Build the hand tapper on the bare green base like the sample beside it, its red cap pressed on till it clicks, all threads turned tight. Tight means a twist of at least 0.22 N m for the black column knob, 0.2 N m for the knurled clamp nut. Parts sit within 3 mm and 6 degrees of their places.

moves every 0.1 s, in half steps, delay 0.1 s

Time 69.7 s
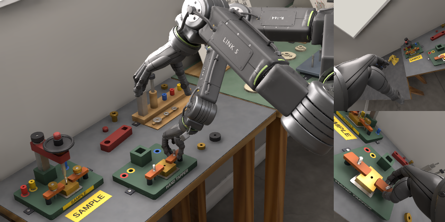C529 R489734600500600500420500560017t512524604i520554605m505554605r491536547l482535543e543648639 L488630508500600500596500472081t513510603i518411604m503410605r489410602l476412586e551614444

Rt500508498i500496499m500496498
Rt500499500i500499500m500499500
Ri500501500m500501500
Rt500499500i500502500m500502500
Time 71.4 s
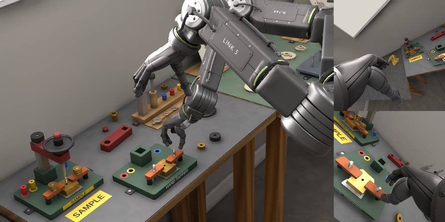C529 R491726606500600500419499559030t513518604i520560605m505560605r491534553l482533548e546641645 L488630507500600500596500472081t513510603i518411604m503410605r489410602l476412586e551614444

R529490643498490499500l500500501e592514613
R530492646500490500500r500500501l500500502e600518606
R530494646500490500500e608528600
R527492646502488501500
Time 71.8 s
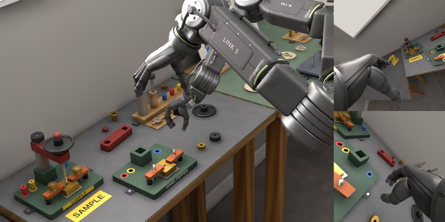C529 R494724627500600500416500554030t513518604i520560605m505560605r491534555l482533549e559641662 L488630508500600500596500472081t513510603i518411604m503410605r489410602l476412586e551614444

R527494646500488500500
R524496649502488501500e599516558
R521494647500488500500
R516492648502488501500
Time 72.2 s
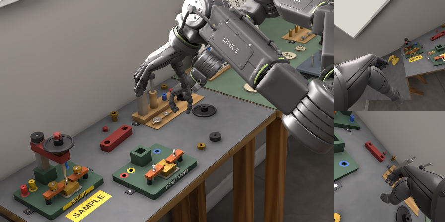C529 R498723650500600500413500549030t513518604i520560605m505560605r491534555l482533550e576643675 L488630508500600500596500472081t513510603i518411604m503410605r489410602l476412586e551613444

R510492646500488500500
R501492647502490501500
R494494646502490501500
R482494645502490501500
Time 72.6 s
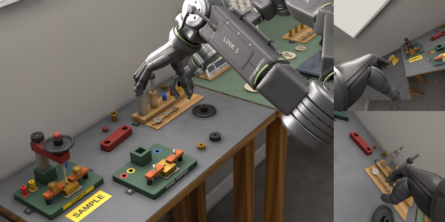C529 R500722673500600499410501543030t513518604i520560605m505560605r491534555l482533550e587644680 L488630508500600500596500472081t513510603i518411604m503410605r489410602l476412586e551614444

R469494643502490501500
R458496634502490501500
R455502622502490501500
R462512596502492501500
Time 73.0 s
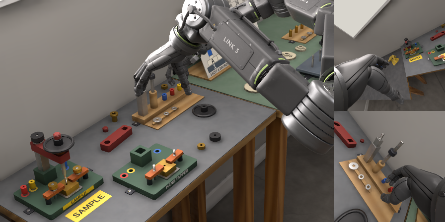C529 R496722696501600499407501538030t513518604i520560605m505560605r491534555l482533550e585646679 L488630508500600500596500472081t513510603i518411604m503410605r489410602l476412586e551614444

R475522566
R488526536
R496524515
R500518503
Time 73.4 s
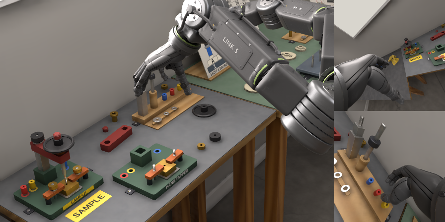C529 R491724710500600499406500535030t513518604i520560605m505560605r491534555l482533550e577654674 L488630508500600500596500472081t513510603i518411604m503410605r489410602l476412586e551614444

R501512498
hold
hold
hold
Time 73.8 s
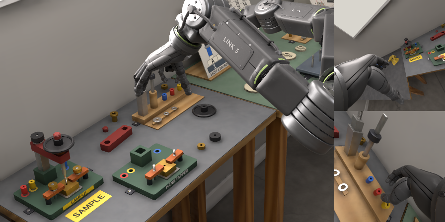C529 R490727711500600500406500535030t513518604i520560605m505560605r491534555l482533550e575656673 L488630508500600500596500472081t513510603i518411604m503410605r489410602l476412586e551614444

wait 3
R502498497
R502498494
hold
hold
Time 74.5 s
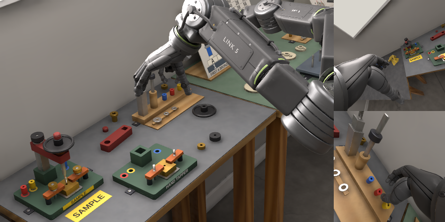C529 R490727710500600500406500534030t513518604i520560605m505560605r491534555l482533550e575656673 L488630508500600500596500472081t513510603i518411604m503410605r489410602l476412586e551614444

hold
hold
R504524498m500499500
R505546496t500505500i500498500m500497499r500500499l500500499
R505560496t500501500m500497500r500499500l501500500
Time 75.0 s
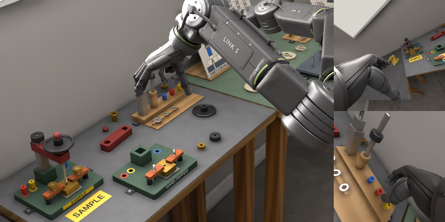C529 R490729710500600500406500535030t513518604i520560605m505560605r491534555l482533550e575657673 L488630508500600500596500472081t513510603i518411604m503410605r489410602l476412586e551614444

R504552498t500502500m500498500r500499500
R504534498t500507499i499496499m500496499r500500499l500500499
Rt500501500i500499500m500499500r500501500l499500500
Rt500506499i500497500m500497499r500501499l500500499
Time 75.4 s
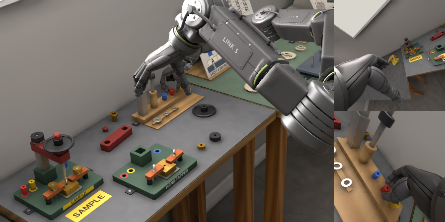C529 R491737710500600500406500534020t513523604i519557605m505556605r492534555l482533550e573663671 L488630508500600500596500472081t513510603i518411604m503410605r489410602l476412586e551614444

Rt500500501i500499501m500499501r500500501l501500501
Rt500502501i500496501m500496501
R501498498t500502501i500495500m500496501
Rt500504500i500493500m500495500
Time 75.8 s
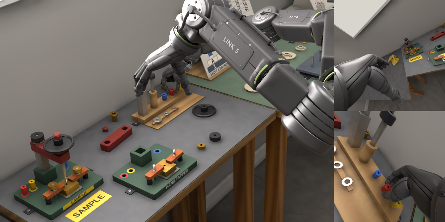C529 R491737710500600500406500534016t513525605i520554606m505553606r492534556l482533550e573663671 L488630508500600500596500472081t513510603i518411604m503410605r489410602l476412586e551614444

Rt500505500i500493500m500494500
Rt500502499i500498499m500498499
Rt501508497i499497498m500497498r500500499l500500499
Rt501515495i499495497m500495497r500500497l500500498
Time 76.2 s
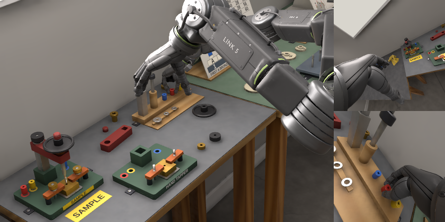C529 R491737710500600500406500534013t513525605i520551606m505550606r492534556l482533550e573663670 L488630508500600500596500472081t513510603i518411604m503410605r489410602l476412586e551614444

R501494498t502517494i499492497m500493496
R501476498m500493497l501500498
R504452495t501510497i499494498m500495498r500500498l501500498
R505422484r500500498
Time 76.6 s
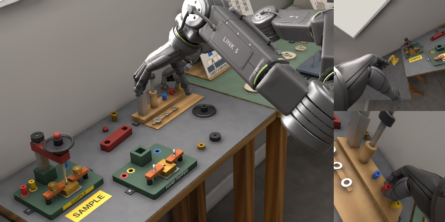C529 R490736710500600500406500535010t513528604i521551605m505550605r492534553l483533548e573663671 L488630508500600500596500472081t513510603i518411604m503410605r489410602l476412586e551614444

R508402466500498500500r500500498l500500498e539418535
R514404433500494500500t501511497i498493498r500500498l500500498e549408535
R519422399500488500500t501513496m499494497r500500498
R520452372500486500500t501514495i498492497r500500498l500500498
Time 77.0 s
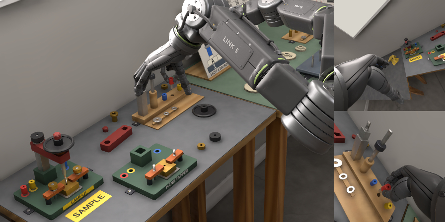C529 R491722704500600500406500533011t513527604i520551605m505550605r492534550l482533545e579652676 L488630508500600500596500472081t513510603i518411604m503410605r489410602l476412586e551614444

R515474355498486499500t501515495i498491497m500493497r500501498l500501498
R500490349498486499500
R487498346498488499500e476486489
R473502348500486500500r500501499l500501499e453494479
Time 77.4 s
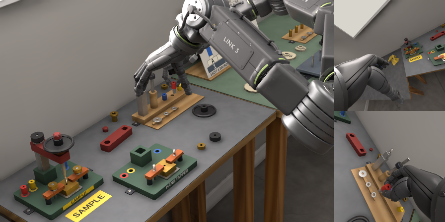C529 R493718682500600501403500526011t513527604i520551605m506550605r492534548l482534543e584643678 L488630508500600500596500472081t513510603i518411604m503410605r489410602l476412586e551614444

R461502350499484502500e437496470
R453502354499482502500e426498461
R448502357497482500500
R444502359498482499500r499501499
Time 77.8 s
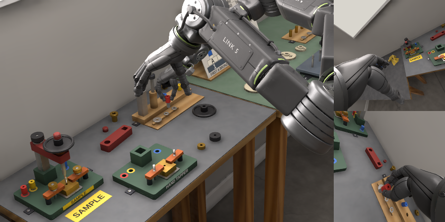C529 R486718659500600501402500518011t513527604i520551605m506550605r492535547l482535543e576642675 L488630508500600500596500472081t513510603i518411604m503410605r489410602l476412586e551614444

R440504361500482500500t501510497i499493498m499496498
R436502363500482500500e413508429
R433502363499484502500e414512422
R433500363499484502500t501512497m500495498e417510414
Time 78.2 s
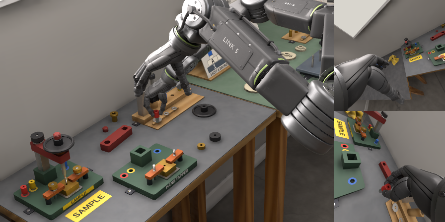C529 R476719637501600500400501508011t513527604i520551606m505550605r491536547l482535543e563643666 L488630508500600500596500472081t513510603i518411604m503410605r489410602l476412586e551614444

R433500363499484502500t501513496i498492497m500494498e419516408
R434502366499484502500t501515495i498491497m500493497e424520399
R434504366499484502500
R434508366499484502500m500494497
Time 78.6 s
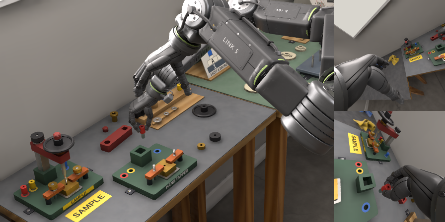C529 R465720615501600500400501499010t513527604i520551606m505550605r491536547l482535543e550645652 L488630508500600500596500472081t513510603i518411604m503410605r489410602l476412586e551614444

R436518370500482500500
R442532385500486503500
R452548405500490503500
R470550437
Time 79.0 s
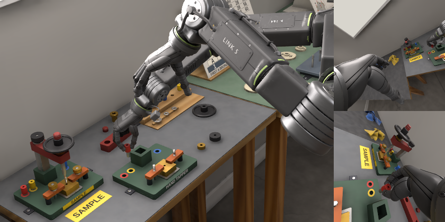C529 R454723595501600500400501491010t513528604i520551606m505550605r491536547l482535543e541652633 L488630508500600500596500472081t513510603i518411604m503410605r489410602l476412586e551614444

R485546466
R496534489
R500524500t501512496i499492497m500495498
R502514501t500510497i499493498m500496498
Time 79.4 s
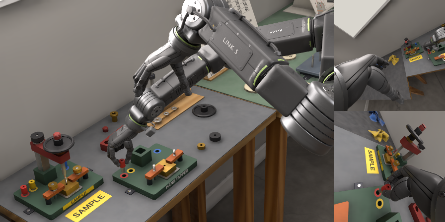C529 R451730589500600500401500489011t513527604i520551606m505550605r491536547l482535543e539660621 L488630508500600500596500472081t513510603i518411604m503410605r489410602l476412586e551614444

R503508502
hold
hold
hold
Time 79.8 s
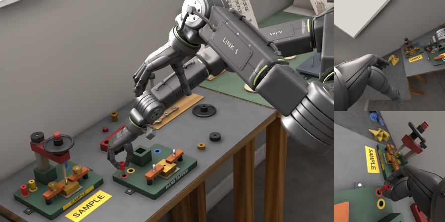C529 R451732589500600500401500489011t513527604i520551606m505550605r491536547l482535543e539662620 L488630508500600500596500472081t513510603i518411604m503410605r489410602l476412586e551614444

hold
hold
R505498504
R506498505
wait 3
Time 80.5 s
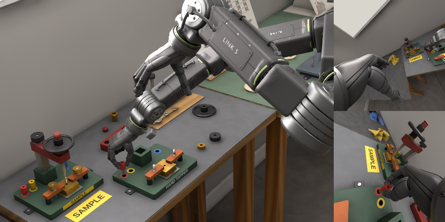C529 R451732590500600500401500489011t513527604i520551606m505550605r491536547l482535543e539662621 L488630508500600500596500472081t513510603i518411604m503410605r489410602l476412586e551614444

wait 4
R504500501
hold
hold
hold
Rt502510497m500496499
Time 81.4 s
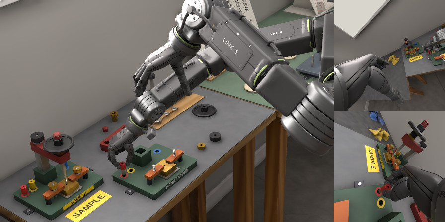C529 R451732589500600500401500489011t513527604i520551606m505550605r491536547l482535543e539662621 L488630508500600500596500472081t513510603i518411604m503410605r489410602l476412586e551614444

R506498502497500500500
R506498502494500501500
R506500502
R504502501494500501500
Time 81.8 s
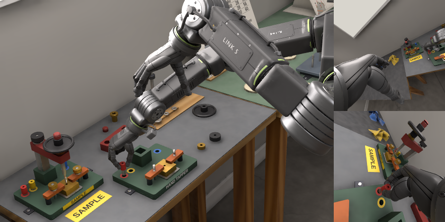C529 R451733590500600499401500489011t514527604i520551606m505550606r491536547l482535543e539662621 L488630508500600500596500472081t513510603i518411604m503410605r489410602l476412586e551614444

R504504501
R504504501
R504508501
R504510501
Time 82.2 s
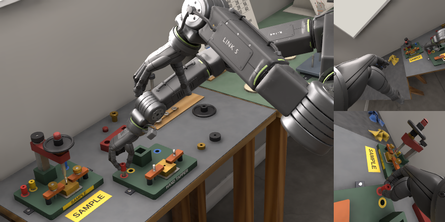C529 R451733589500600497401499489011t514527604i520551606m505550606r491536547l482535543e539663622 L488630508500600500596500472081t513510603i518411604m503410605r489410602l476412586e551614444

R504512501
R504512501
R504512501
R504512501
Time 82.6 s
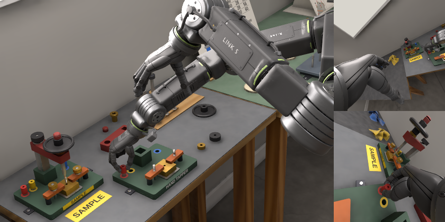C529 R451736589500600497401499489011t514527604i520551606m505550606r491536547l482535543e540664621 L488630508500600500596500472081t513510603i518411604m503410605r489410602l476412586e551614444

R504508501
hold
R504500501
hold
hold
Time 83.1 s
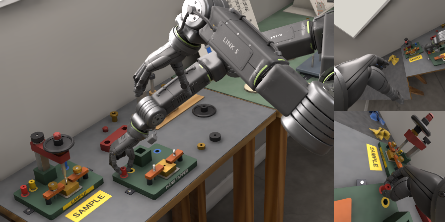C529 R451737589500600497401499489011t514527604i520551606m505550606r491536547l482535543e540666620 L488630508500600500596500472081t513510603i518411604m503410605r489410602l476412586e551614444

Rt500508498i499494498m500497499
Rt500503499i500498499m500499499
Rt500499500i500501500m500501500
Rt500499500i500502500
Rt500498500i500502500m500502500
Rt500498500i500502500m500503500
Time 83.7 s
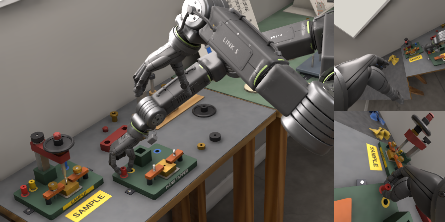C529 R451737589500600497401499489014t513525605i521553606m505551606r491536547l482535543e540666619 L488630508500600500596500472081t513510603i518411604m503410605r489410602l476412586e551614444

Rt500495500i500506500m500507500r500499501l500500501
Ri499505500m500507500l501498502
Rm500504500r500500504l500499503
Rt499499500r500499503l501498504
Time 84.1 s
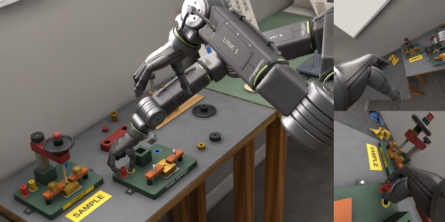C529 R451737589500600497401499489025t513521605i520558606m505558605r491535548l482534544e540666619 L488630508500600500596500472081t513510603i518411604m503410605r489410602l476412586e551614444

R504494501r500499506l500499505
R506470505
R509442512t500498500i500501500m500502500r500500504
R522418537i500502500
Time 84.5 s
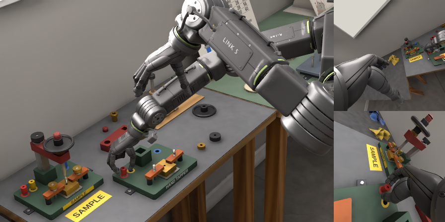C529 R451736589499600497401499489026t513520605i520559606m505559605r491534554l482532549e540665620 L488630508500600500596500472081t513510603i518411604m503410605r489410602l476412586e551614444

R540410566500504500500t500498500l501500501e515422605
R557424596500510500500e532422623
R569444618501516498500e545434622
R574466627501518498500e559450618
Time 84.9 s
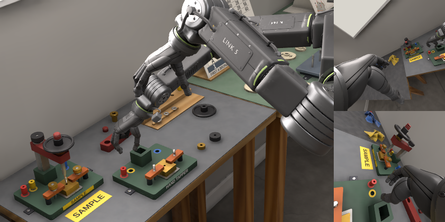C529 R457723600499600497400498492030t512518605i520561606m506561605r491534556l482532550e542654635 L488630508500600500596500472081t513510603i518411604m503410605r489410602l476412586e551614444

R576482631501518498500e565468610
R578492632500518497500e570476603
R576498634500516497500e576484595
R578500635500516497500e579488588
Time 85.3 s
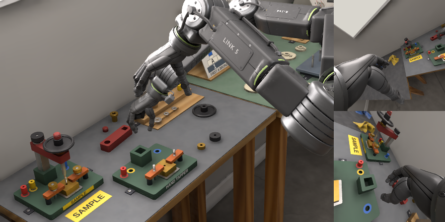C529 R468720620499600498400499502030t512518605i520561606m506561605r491534556l482532550e551647653 L488630508500600500596500472081t513510603i518411604m503410605r489410602l476412586e551614444

R577502637501516498500e584492582
R575502635501518498500e585494573
R575502635501518498500e584494564
R572502636501518498500e585494557
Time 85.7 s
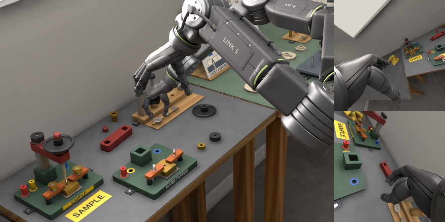C529 R479720641499600498401499511030t512518605i520561606m506561605r491534556l482532550e564646667 L488630508500600500596500472081t513510603i518411604m503410605r489410602l476412586e552614444

R570502636501518498500e581496549
R567502637501520498500e578498542
R561500637501520498500e572498535
R557500639501520498500e564502529
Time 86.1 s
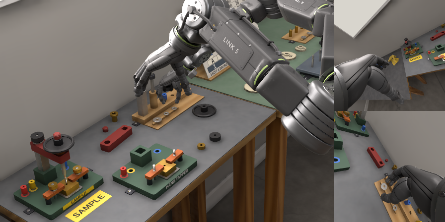C529 R490721663500600499402500521030t512518605i520561606m506561605r491534556l482532550e578645676 L488630508500600500596500472081t513510603i518411604m503410605r489410602l476412586e551614444

R553500641501516498500e557502521
R545502645500514500500e542506517
R534502647502514501500e527506511
R518500647502514501500e502512501
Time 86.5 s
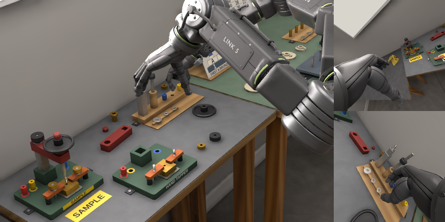C529 R498721686500600499405500530030t512518605i520561606m506561605r491534556l482532550e588645680 L488630508500600500596500472081t513510603i518411604m503410605r489410602l476412586e551614444

R506500648503514500500
R494504639503514500500
R490510626503514500500
R491520591
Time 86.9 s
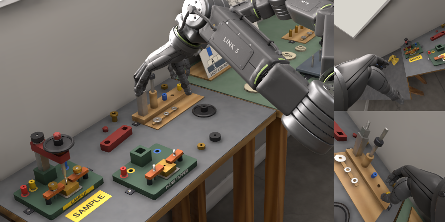C529 R499721709500600499407501537030t512518605i520561606m506561605r491534556l482532550e587648680 L488630508500600500596500472081t513510603i518411604m503410605r489410602l476412586e551614444

R496526558
R499526527502504501500
R500522510
R499514502
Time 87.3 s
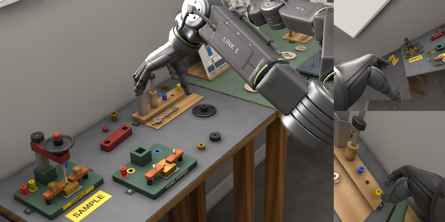C529 R498725719500600499409500540030t512518605i520561606m506561605r491534556l482532550e581655677 L488630508500600500596500472081t513510603i518411604m503410605r489410602l476412586e551614444

R500508500
hold
hold
hold
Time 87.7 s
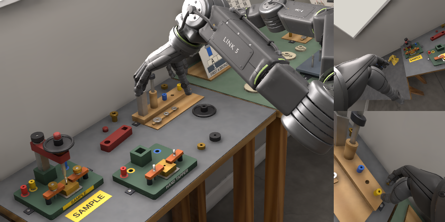C529 R498727719500600500409500541030t512518605i520561606m506561605r491534556l482532550e580657676 L488630508500600500596500472081t513510603i518411604m503410605r489410602l476412586e551614444

hold
R502498497
R502502497t500503500i500497500m500497500
R504524495t500506499i500496499m500497499
R506546495t500502500i500497500m500498500
R506556495i500499500
R505552496
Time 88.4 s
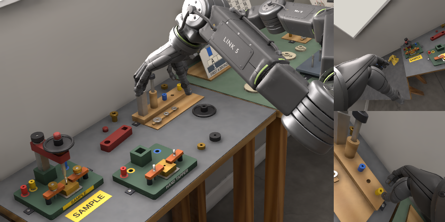C529 R498730719500600500409500541023t513522604i520557605m506558605r491534556l482532550e579658675 L488630508500600500596500472081t513510603i518411604m503410605r489410602l476412586e551614444

R502534497
R502518497
hold
Rt500503500i500497500m500497500
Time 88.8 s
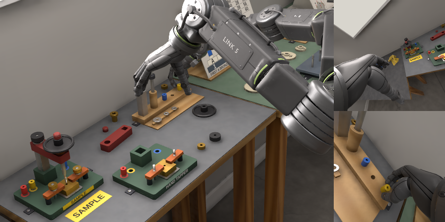C529 R498737719500600500409500541024t512521605i520557606m506558605r491534556l482532550e577663673 L488630508500600500596500472081t513510603i518411604m503410605r489410602l476412586e551614444

Rt500505500i500494500m500494500
Rt500505500
Rt500505500i500494500m500494500
Rt500503500i500494500m500494500
